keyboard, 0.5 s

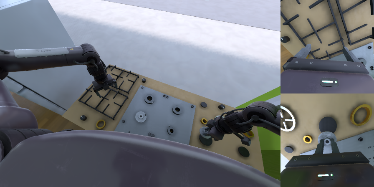R 384 591 105, 1 100 0, -67 1 -75, 23. L -216 545 353, 0 100 0, 84 0 54, 110. Base. Head 10 58. Camera 1532, 0 85 53, 100 0 0

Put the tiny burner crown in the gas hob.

R> a134 r3 w17 e6 x5
